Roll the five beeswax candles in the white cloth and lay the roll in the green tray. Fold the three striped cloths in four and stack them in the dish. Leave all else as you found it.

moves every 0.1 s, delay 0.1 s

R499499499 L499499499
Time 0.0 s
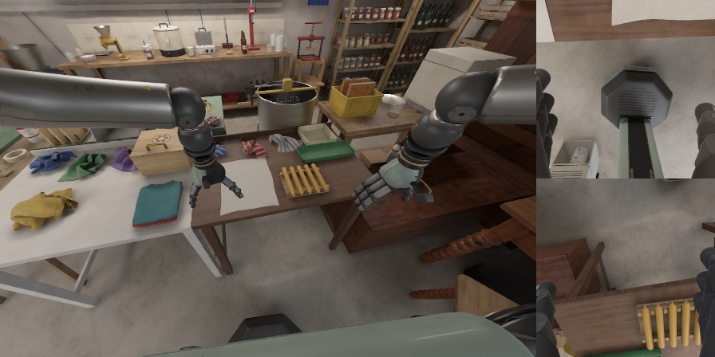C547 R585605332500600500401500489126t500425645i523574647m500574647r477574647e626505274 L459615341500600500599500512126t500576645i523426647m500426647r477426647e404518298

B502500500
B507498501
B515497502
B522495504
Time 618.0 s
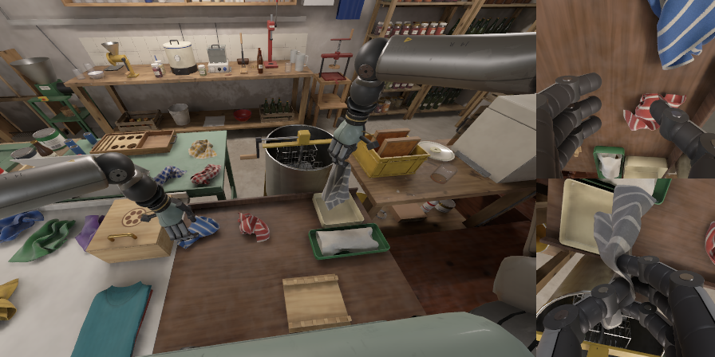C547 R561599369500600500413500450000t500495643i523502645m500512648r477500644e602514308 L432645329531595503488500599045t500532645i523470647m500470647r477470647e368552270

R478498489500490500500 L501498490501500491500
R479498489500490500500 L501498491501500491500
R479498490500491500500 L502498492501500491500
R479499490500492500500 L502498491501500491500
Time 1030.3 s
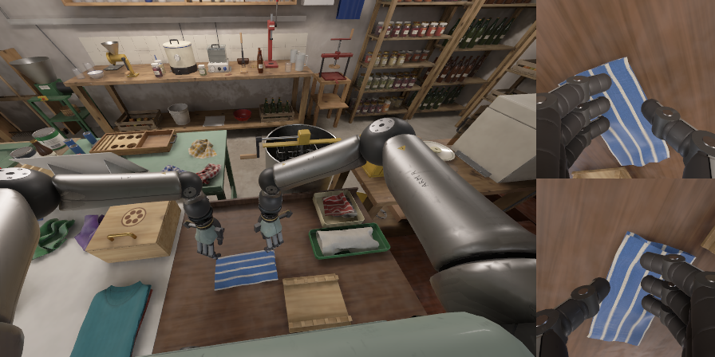C547 R500668327496599486554490416028t500476645i523522646m500522646r477522647e564553328 L452668321507599487533510594028t500524645i523478647m500478647r477478647e392561297

L501499499
hold
hold
R500499498500503499500t500496500i500504500m500504500r500504500 L499498499t500503500i500496500m500497500r500497500
R498500497501506499500t500493500i500507500m500507500r500507500 L498497500501499500500t500506500i500494500m500494500r500494500
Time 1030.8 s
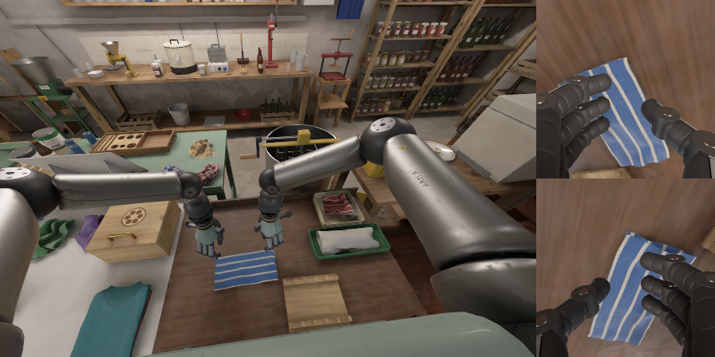C547 R500668327496599486552490415029t500476645i523522646m500522646r477522647e563553328 L451667321507599487533510594029t500524645i523478647m500478647r477478647e392561297

R497500496501508499500t500490500i500510500m500510500r500510500 L497496501i500494500
R496500495501511499500t500488500i500512500m500512500r500512500 L496495501502499501500
R495500495501514499500t500487500i500512500m500512500r500512500 L494493502502498501500
R495500494501516499500t500487500i500513500m500512500r500513500e497504500 L493492502502498501500
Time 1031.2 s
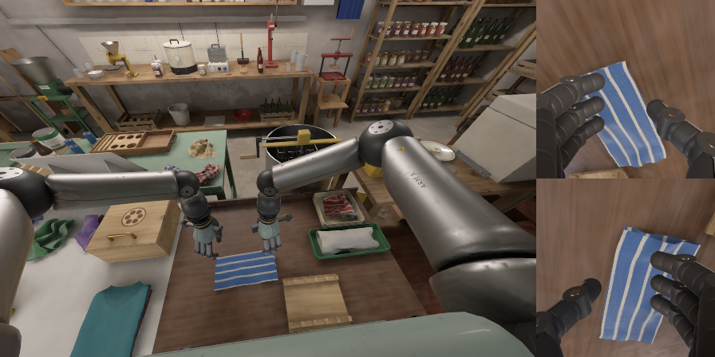C547 R498668325496599488537490408052t500465645i523534647m500534646r477534647e563556328 L449666322506599489531508595040t500529645i523472647m500472647r477472647e390560296

R495500493502517498500t500487500i500512500m500512500r500512500 L494493502502498501500
R495500493502517498500t500487500i500512500m500513500r500513500 L494493502502498501500
R494501494501517499500t500487500i500512500m500513500r500512500 L493493502502498501500
R495500494501517499500t500487500i500512500m500512500r500512500 L493493502502498501500
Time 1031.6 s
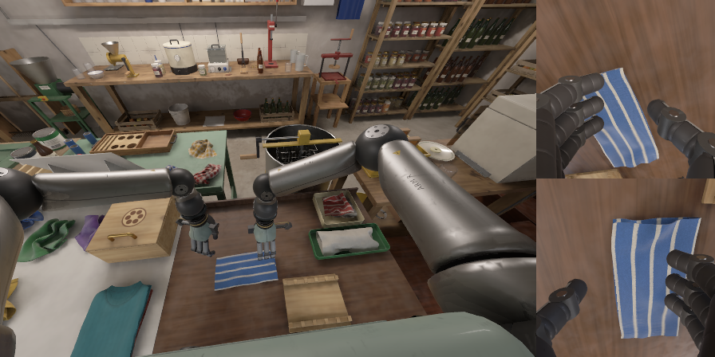C547 R495669323495599491512492401081t500451645i523548647m500549647r477549647e562558328 L446663324505600493528506596040t500530645i523472647m500472647r477472647e388558294

R495500494502517498500t500489500i500510500m500509500r500509500 L494493502501498502500
R494500494502517498500t500493500 L494492502501498502500
R495501494501516499500 L494492502502498501500
R495501493501516499500 L493493502502498501500
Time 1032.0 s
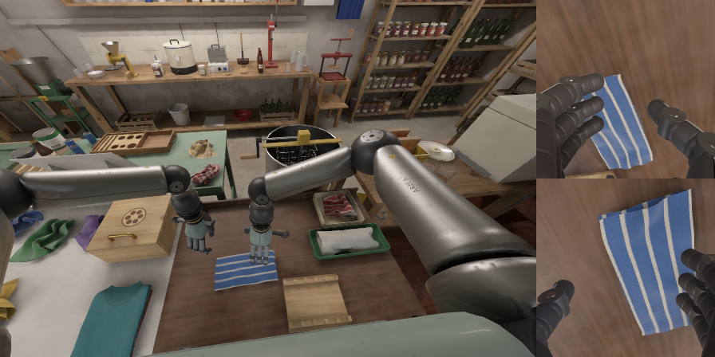C547 R493669321496600494486493401099t500441645i523558647m500557647r477557647e560561328 L443660325503600495525504597040t500530645i523472647m500472647r477472647e386556293

R495500493501517498500 L493493502502498501500
R494500494502517498500 L494493502502498501500
R494500494502517498500e489505499 L494493502502498501500
R495500494501516499500e490504499 L493493501501498501500
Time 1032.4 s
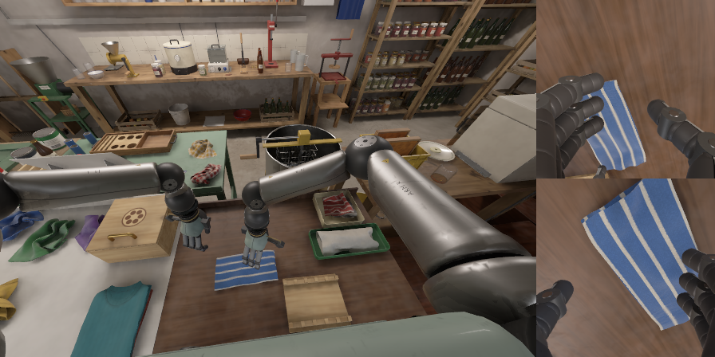C547 R490670318498600497460496408099t500441645i523558647m500557647r477557647e557564327 L440657326502600498522502598040t500530645i523472647m500472647r477472647e384554291

R495501495501516499500e492505499 L493493500501498501500
R495501494501517499500 L494493500501497501500
R495502493501517499500 L494492500501497501500
R494503493501517499500t500498500i500502500m500502500r500502500 L493492500501498501500
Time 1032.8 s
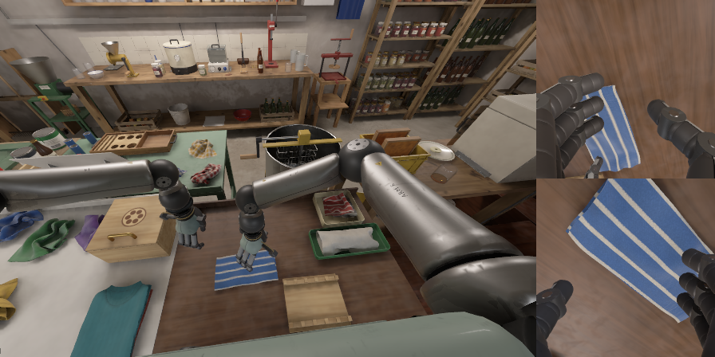C547 R487670316499600499438498421099t500441645i523558647m500557647r477557647e553566327 L436654327501600499518500598040t500530645i523472647m500472647r477472647e382553289

R495505494501516499500t500495500i500505500m500506500r500506500 L493493499501498500500
R495506494501517499500t500491500i500508500m500509500r500509500 L493493499500497500500
R495508494501517500500t500491500i500508500m500509500r500509500 L493493499500497501500
R494509493501517500500 L493493499500497501500
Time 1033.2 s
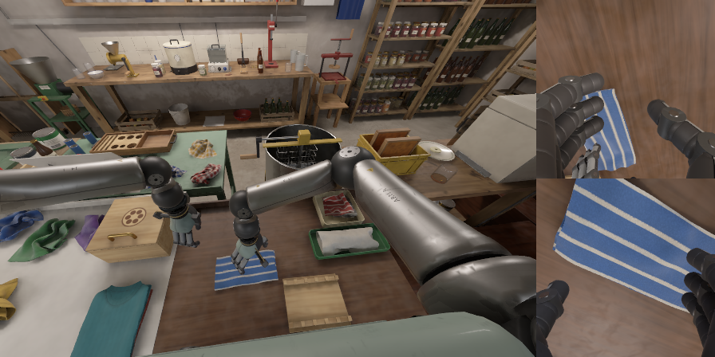C547 R485673314500600500420500440115t500434645i523565647m500566647r477566647e550571326 L433652327500600500514500599040t500530645i523472647m500472647r477472647e379551286

R495509493500517500500 L494492499500497500500
R495509494500516500500i500501500 L494492498500497500500
R494510493500517500500 L493493498500497500500
R494510494501517501500e494510496 L493494498500497500500
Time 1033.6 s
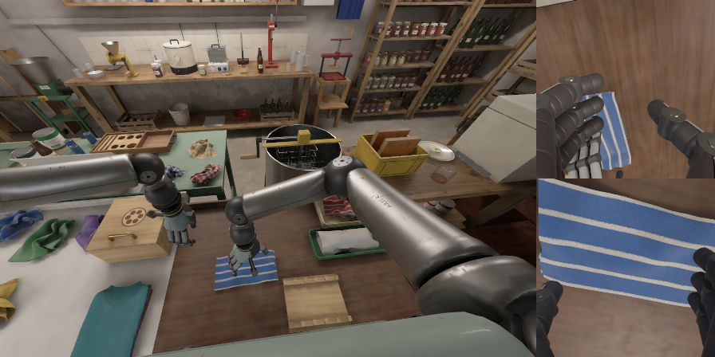C547 R482678311500600499407500463120t500431645i523568647m500568647r477568647e547577324 L429649327501600500509500600040t500530645i523472647m500472647r477472647e377550284

R496509494501515501500 L494494498
R497507495500512500500 L495494498500498500500
R497505496500509500500 L497495499
R498504497500507500500 L498496499
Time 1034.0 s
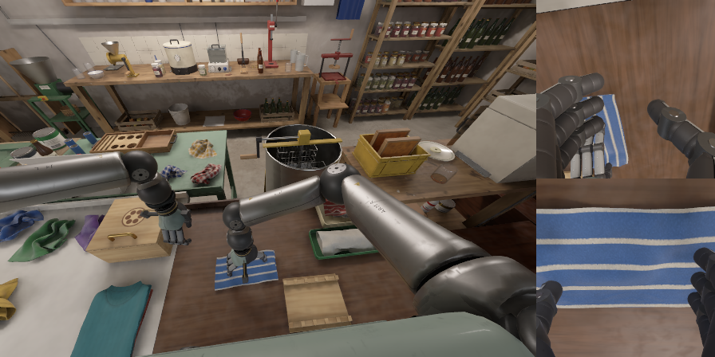C547 R480682310500600500402500481121t500430645i523568647m500568647r477568647e545580322 L427647326501600500506500600040t500530645i523472647m500472647r477472647e375549281

L499498499
hold
hold
hold
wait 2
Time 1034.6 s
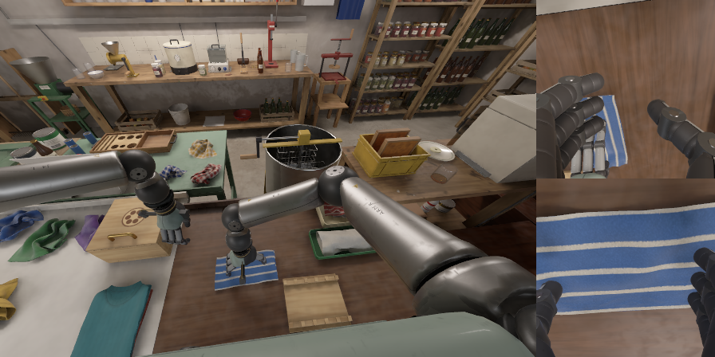C547 R480682309500600500401500484121t500430645i523568647m500568647r477568647e545581322 L426647326501600500506500600040t500530645i523472647m500472647r477472647e375549281

hold
R502504499501500501500
R503508499
R503509499
R502508499500501501500
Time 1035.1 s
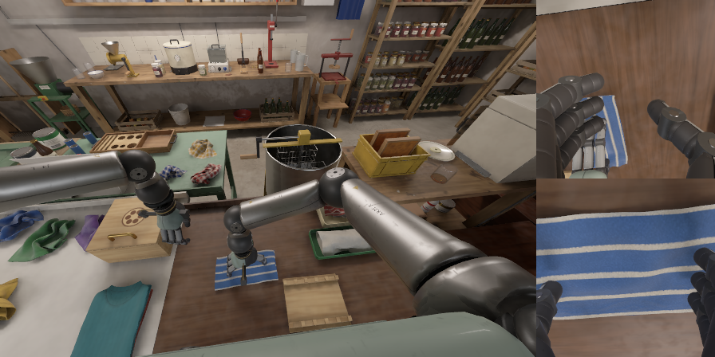C547 R480685309499600500401500484121t500430645i523568647m500568647r477568647e546583321 L426647326501600500506500600040t500530645i523472647m500472647r477472647e375549281

R502505498
hold
hold
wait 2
R500500500
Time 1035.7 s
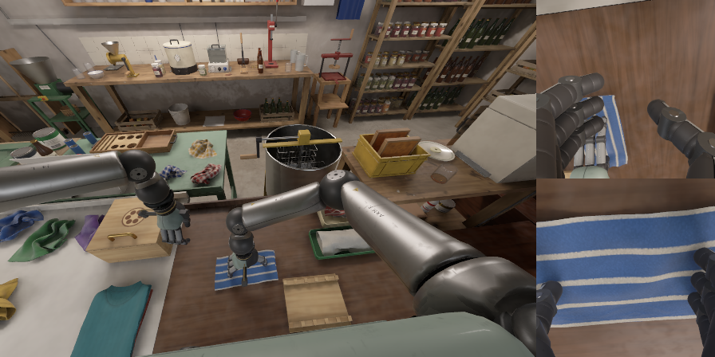C547 R480687309499600500401499485121t500430645i523568647m500568647r477568647e547584321 L426647326501600500506500600040t500530645i523472647m500472647r477472647e375549281

R501502500
R501503499
R501503499
R501503499
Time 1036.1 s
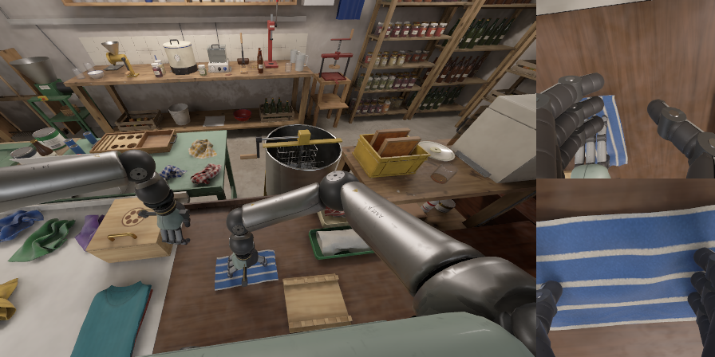C547 R480688309499600500401499485121t500430645i523568647m500568647r477568647e546585321 L426647326501600500506500600040t500530645i523472647m500472647r477472647e375549281

R501503499
Rt500501500r500500499
hold
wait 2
Rt500502500m500499500
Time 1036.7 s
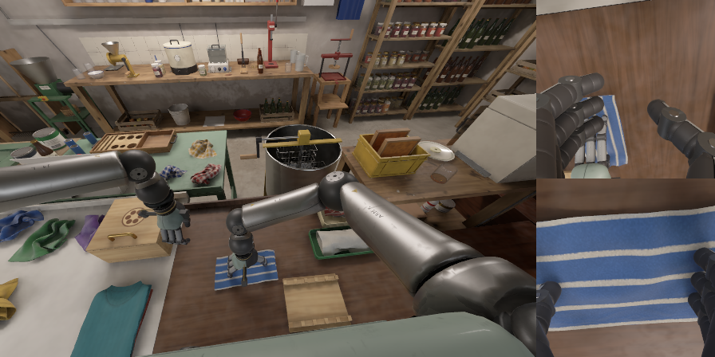C547 R480688310499600500401499485122t500429644i523568647m500568647r477568646e546585321 L426647326501600500506500600040t500530645i523472647m500472647r477472647e375549281

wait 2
Rt500502501r500498501
Rt500507502i500497501m500497501r500496501
Rt500513504i500494502m500494502r500493502
R501503499t500520504i500491502m500490502r500489502
Rt500521504i500490502m500490502r500490502
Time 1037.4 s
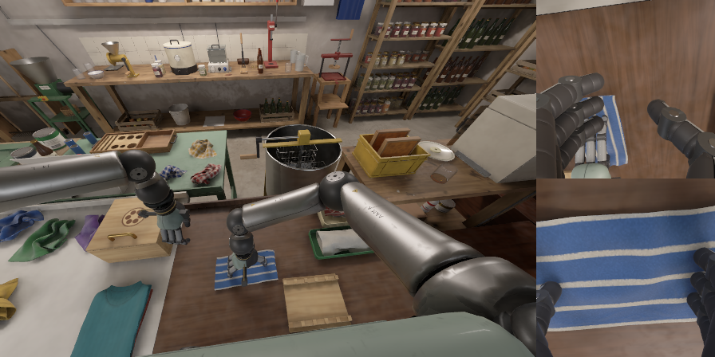C547 R480688310499600500401499485117t500432645i523567647m500567647r477565647e546585321 L426647326501600500506500600040t500530645i523472647m500472647r477472647e375549281

R502503499i500491502m500491502r500492502
Rt500516502i500492501m500493501r500493501
R502503499t500514501m500494501
Ri500494500m500494500r500495500
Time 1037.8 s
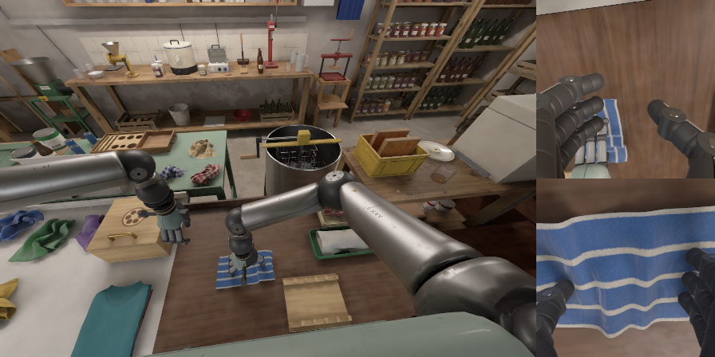C547 R480687310499600500401499485099t500443647i523560648m500559648r477558648e546584321 L426647326501600500506500600040t500530645i523472647m500472647r477472647e375549282

Rt500512500i500494500m500494500r500494500
R501503498500500502500t500512499i500493500m500493500r500494500
Rt500512499i500493500m500493500r500493500
R501502498t500512499i500493500m500493500r500494500
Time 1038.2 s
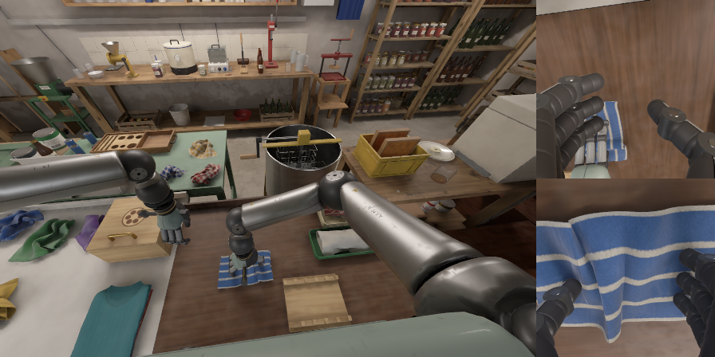C547 R480687310499600500401499485085t500451647i523554648m500553648r477552648e547584321 L426647326501600500506500600040t500530645i523472647m500472647r477472647e375549281

Rt500510498i500493499m500494499r500494499
R501503499t500510498i500493499m500493499r500494499
Rt500506499r500495499
Rt500504499i500495499m500495499r500495499
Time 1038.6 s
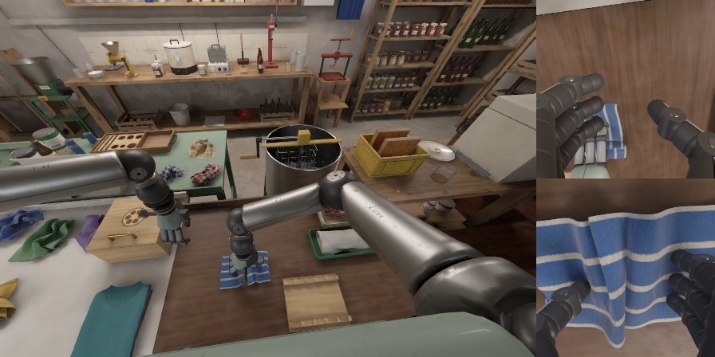C547 R480688309498600500401498485069t500460645i523547647m500546647r477545647e547585321 L426647326501600500506500600040t500530645i523472647m500472647r477472647e375549281

Rt500505499i500492499m500492499r500492499
Rt500503499i500494499m500494499r500494499
Rt500497500i500499500m500499500r500501500
Rt500494500m500502500
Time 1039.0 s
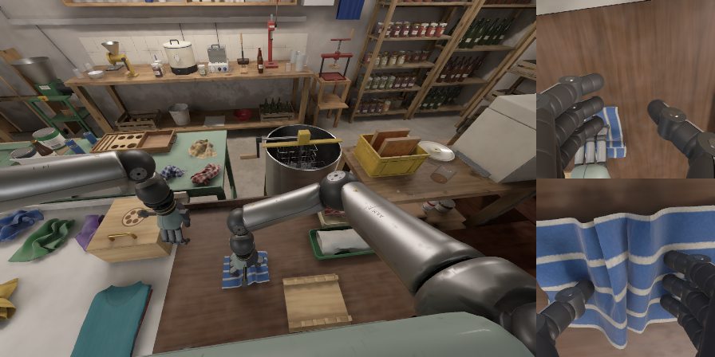C547 R480688309498600500401498485061t500462644i523541646m500540646r477539646e547585321 L426646326501600500506500600040t500530645i523472647m500472647r477472647e375549281

R501502499500500501500t500490501i500506501m500506501r500507501
Rt500495500i500501500m500501500r500501500
Rt500493501i500503500m500503500r500503500
Rt500496501i500499500m500499500r500499500
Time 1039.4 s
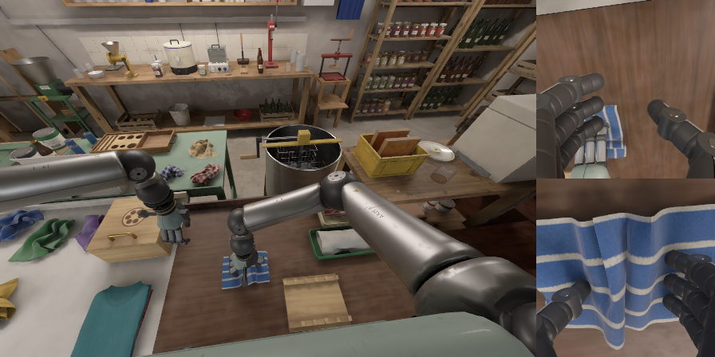C547 R480688309498600500401498485070t500456645i523543646m500543647r477543647e547585321 L426647326501600500506500600040t500530645i523472647m500472647r477472647e375549281

R503502500
R503503500t500499500r500500499
R503503500500500501500t500505500i500498500m500498500r500498500
Rt500512499i500494500m500494500r500495500
Rt500518498i500491500m500491500r500491500
Rt500520497i500490499m500490499r500490499
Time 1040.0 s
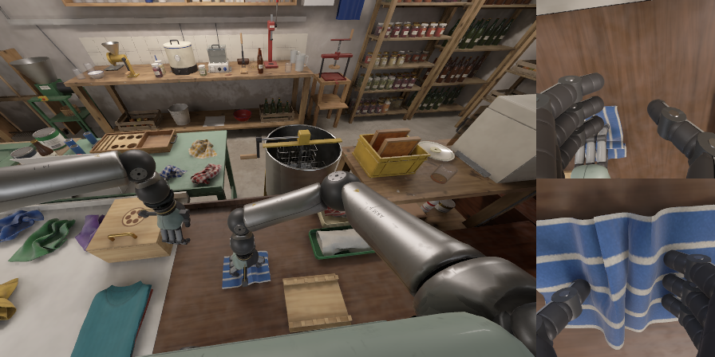C547 R480688310497600500401498485060t500462644i523540646m500539647r477539647e547585321 L426647326501600500506500600040t500530645i523472647m500472647r477472647e375549281

R501503499t500518497i500489499m500490499r500490499
R501503499500500501500t500513498i500489499m500490499r500491499
Rt500505500i500492500
Rt500501501i500495500r500496500
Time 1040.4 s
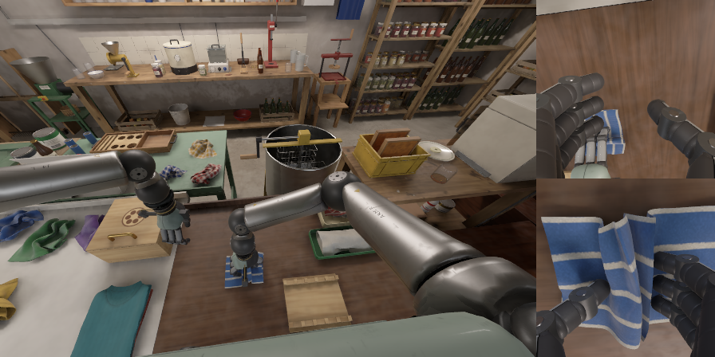C547 R480688309496600500401496485033t500479642i523529645m500529645r477529645e548585321 L426647326501600500506500600040t500530645i523472647m500472647r477472647e375549281

Rt500494502i500500501m500500501r500500501
Rt500491503i500502501m500502501r500502501
R503503500t500489503m500503501
Ri500500501m500500501r500500501
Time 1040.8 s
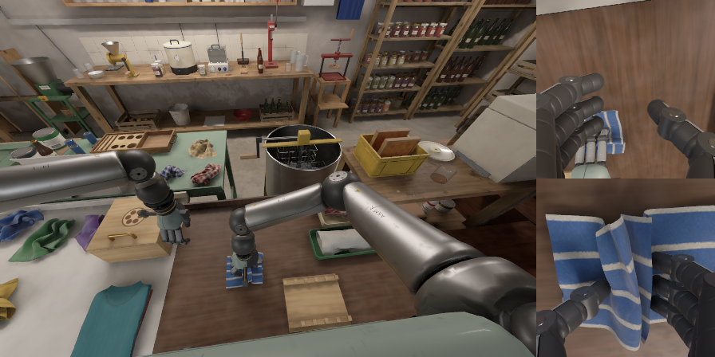C547 R480688309496600500401496485036t500476643i523529646m500529646r477529646e548585321 L426646326501600500506500600040t500530645i523472647m500472647r477472647e375549281

R503503499500500500500t500490503m500500501
Rt500496502i500498501m500498501r500498501
Rt500501501i500499500m500499500r500499500
Rt500507499i500497499m500496499r500496499
R503503500500500501500t500512497i500493498m500493498r500493498
Rt500515496i500492498m500492498r500492498
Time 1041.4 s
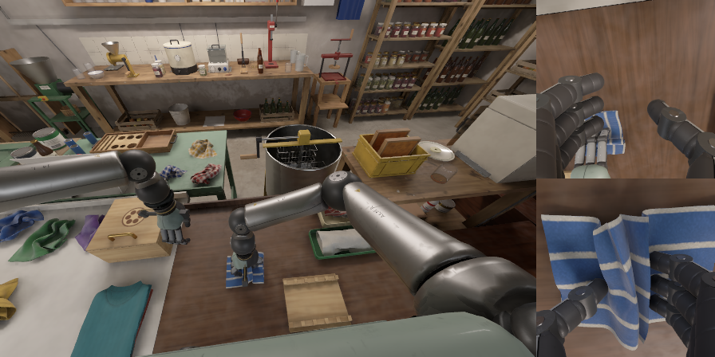C547 R480688309496600500401496485033t500476644i523527646m500527646r477527646e549585321 L426647326501600500506500600040t500530645i523472647m500472647r477472647e375549281

Rt500514496i500492498m500492498r500492498
R502502499t500511497i500493499m500493499r500493499
R502502499i500494500m500494500
R502502499t500505499i500495500m500495500r500495500
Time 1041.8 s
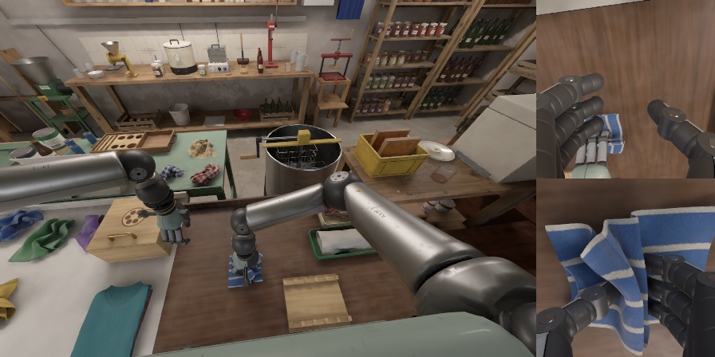C547 R480688309495600500401495485011t500490640i523519644m500519644r477518644e549585321 L426647326501600500506500600040t500530645i523472647m500472647r477472647e375549281

Rt500503500
R503503499t500504500i500496500m500495500r500496500
hold
R503503499500500500500t500506499i500496500m500495500r500496500
Rt500506498i500495499m500494499r500495499
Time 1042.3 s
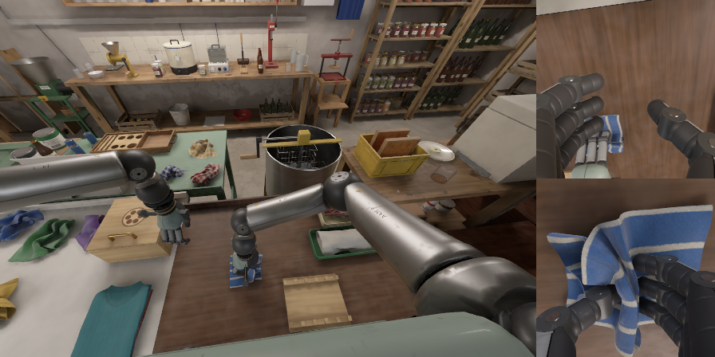C547 R480688309494600500401494485007t500492641i523515644m500516645r477515645e550585321 L426647326501600500506500600040t500530645i523472647m500472647r477472647e375549281

Rr500496499
Rt500504499i500497500r500497500
Rt500502500i500498501m500496500r500498500
Rt500501500i500499500r500499500
Rt500501500m500497500
Rt500500501i500500501
Rt500498502i500501501m500498501r500500501
Rt500501500i500499500m500497500r500499500
R503503499t500505498i500497499m500494499r500496499
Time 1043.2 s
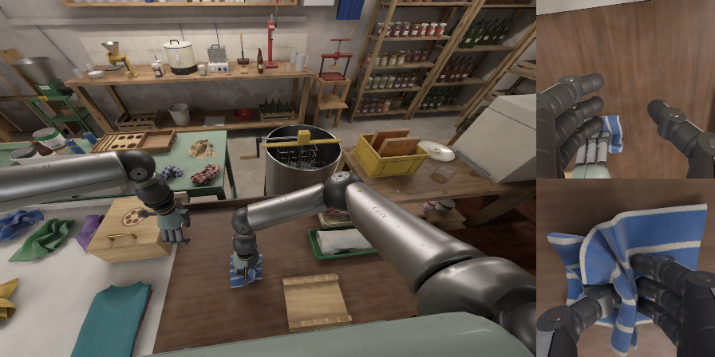C547 R480688310494600499401494485007t500491642i523513645m500516646r477514646e550585321 L426647326501600500506500600040t500530645i523472647m500472647r477472647e375549281

R503502499t500507497i500496499
R503501499m500493499r500495499
hold
hold
Ri500497499
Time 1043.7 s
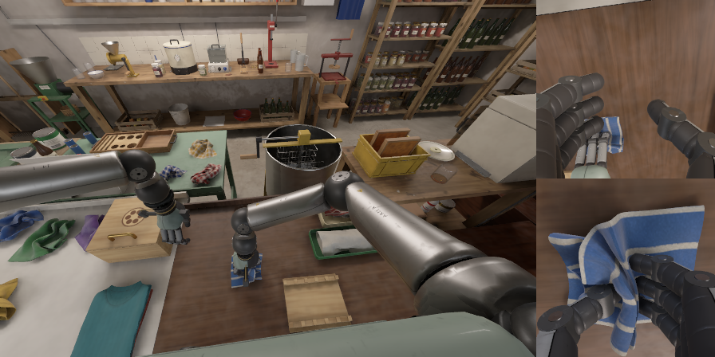C547 R480688309494600499401494485005t500492642i523512645m500515646r477512646e550585321 L426646326501600500506500600040t500530645i523472647m500472647r477472647e375549281

R503501500
Ri500497499
hold
hold
R502501499i500497499
hold
hold
Rm500494498
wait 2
R501498499
R502496499
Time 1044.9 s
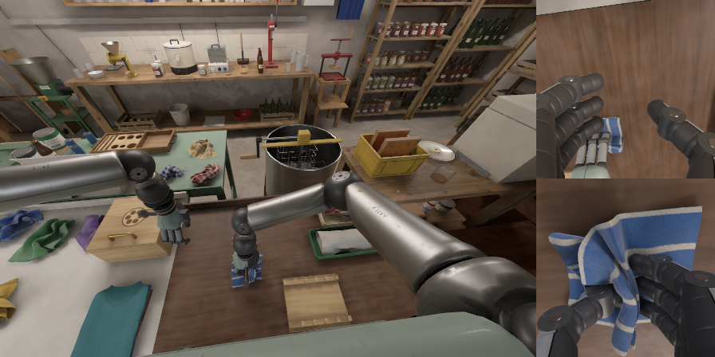C547 R480688309495600499401495485005t500493642i523511645m500515646r477511645e550585321 L426647326501600500506500600040t500530645i523472647m500472647r477472647e375549281

R502494500500500499500t500506498r500497499
R501491500
R500489499501500499500
R500487499t500506497i500497499m500493498r500497499
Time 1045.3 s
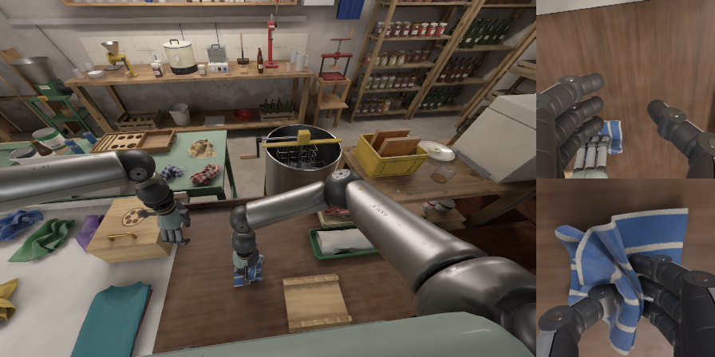C547 R480684309496600500401496485005t500493642i523511645m500515646r477510645e549583322 L426646326501600500506500600040t500530645i523472647m500472647r477472647e375549281

R500487499500500499500
R501487500500500498500
R501488499e494489503
R500490499500500499500t500506498e495486504
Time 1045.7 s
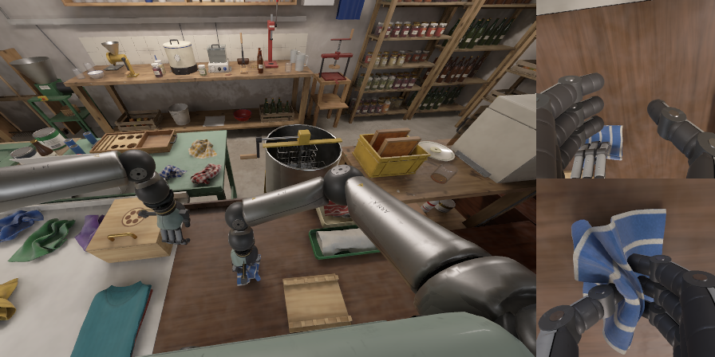C547 R480679309498600500401498485005t500493642i523510645m500515646r477510645e548580323 L426646326501600500506500600040t500530645i523472647m500472647r477472647e375549281

R501492499e495488503
R501494499e496491502
Rt500507497e497495501
Ri500497499
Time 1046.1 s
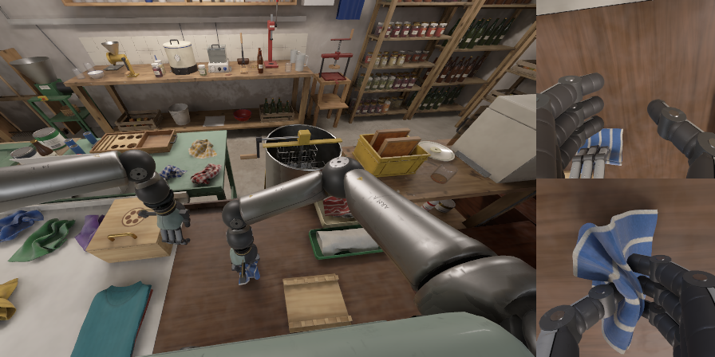C547 R480677309499600500401499485005t500493642i523510645m500515647r477510645e546575324 L426647326501600500506500600040t500530645i523472647m500472647r477472647e375549281

Rm500492497r500497499
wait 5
R502494501
R503489502
R503483504
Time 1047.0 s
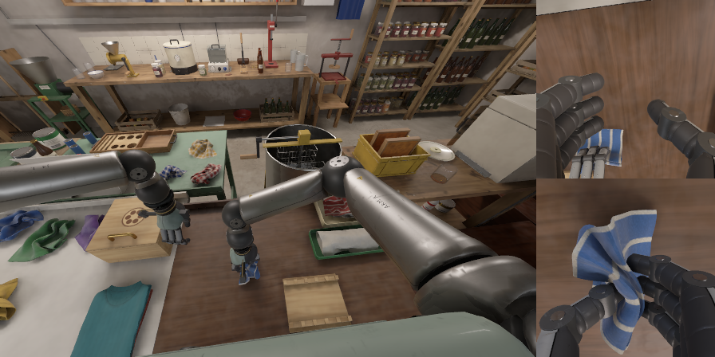C547 R480675310499600500401499485005t500493642i523510645m500515647r477509645e547574324 L426646326501600500506500600040t500530645i523472647m500472647r477472647e375549281

R504477506500500499500e501479505
R505472508e499470506
R506470509e504468506
R510471512500500499500e506466505
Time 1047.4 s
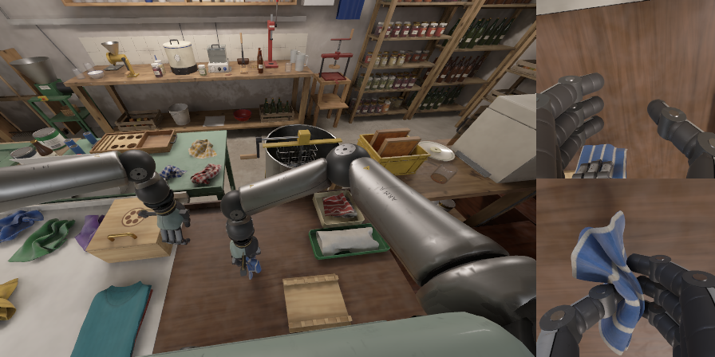C547 R482665313499600500401499485005t500493642i523510645m500515647r477509645e548563327 L426647326501600500506500600040t500530645i523472647m500472647r477472647e375549281

R514475515500500498500e507470503
R519483517500500498500e512480503
R524490519500501498500
R526495520500501497500 L501499498500499501500
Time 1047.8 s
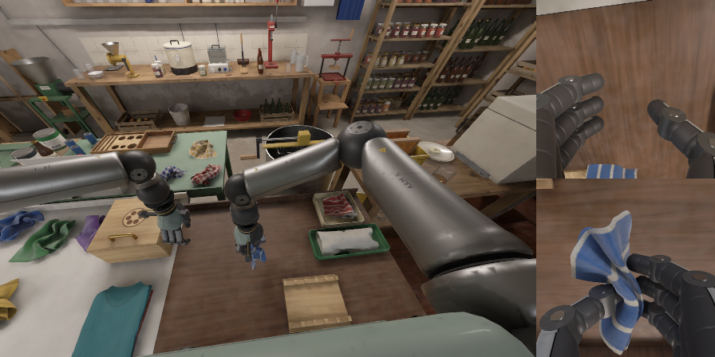C547 R488655320502600501401502485005t500493642i523510645m500515647r477509645e554552328 L426646326501600500506500600040t500530645i523472647m500472647r477472647e375549281

R526494521500500497500
R527497520500500497500 L501500499500500500500
R526497519501500497500 L501500499
R526496520501500497500
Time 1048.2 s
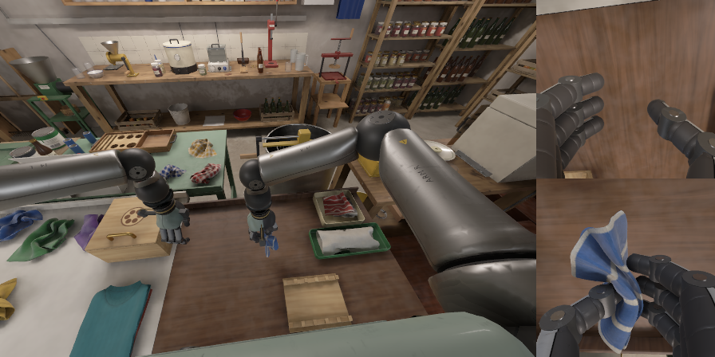C547 R499653329506600500401506485005t500493642i523510645m500515647r477509645e562549328 L426645326500600500506500600040t500530645i523472647m500472647r477472647e375548281

R526496521e515491499
R526496521500500498500e511483499
R527496520501500497500e508483499
R526496520501501497500e508489498
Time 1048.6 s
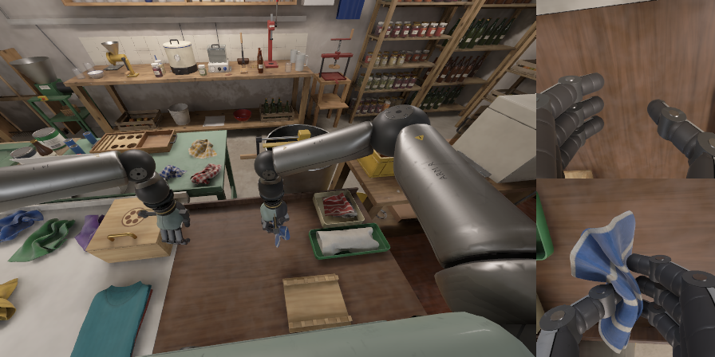C547 R510653339510600501402510485005t500493642i523510645m500515646r477509645e567545328 L426647326500600500506500600040t500530645i523472647m500472647r477472647e375549281

R526496520501501497500e510493498
R526496520500500497500
R525495520500500497500
R526497519501500497500
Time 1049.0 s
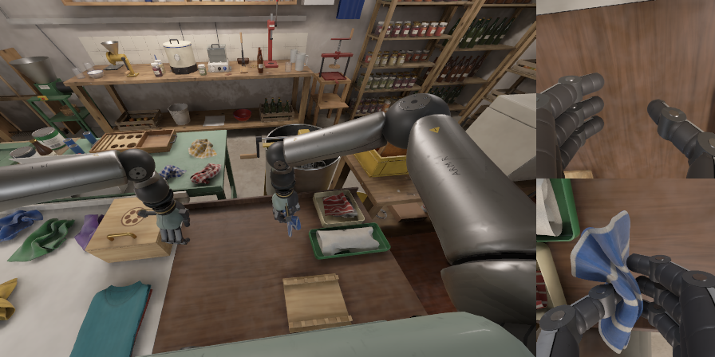C547 R521651348514599501402514486005t500493642i523510645m500515646r477509645e572541327 L426646326501600500506500600040t500530645i523472647m500472647r477472647e375549281

R526496520501500498500
R526495521501500498500
R526495520501500497500
R527496519501500497500
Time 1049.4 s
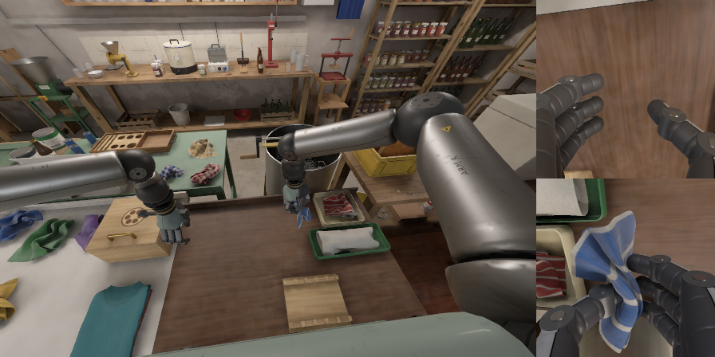C547 R533649358518598503403518486005t500493642i523510645m500515646r477509645e576540326 L426646326500600500506500600040t500530645i523472647m500472647r477472647e375549281

R527497518500500497500
R528498515500501496500
R530498513501501495500
R531498511501500495500
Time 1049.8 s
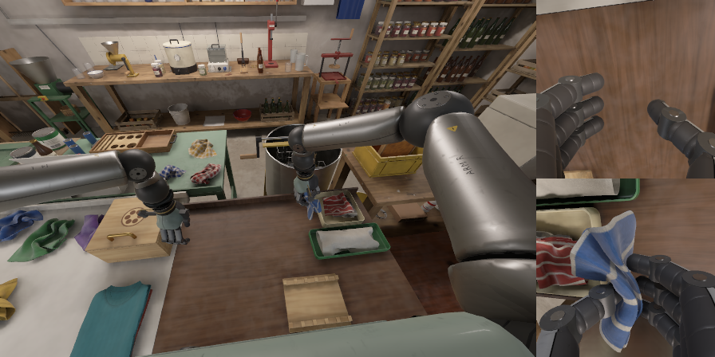C547 R545649366523597503404523487005t500493642i523510645m500515646r477509645e579540325 L426646326500600500506500600040t500530645i523472647m500472647r477472647e375549281

R532499510501500495500m500492498
R532499509501500495500
R532499509501500495500
R532499510501500495500
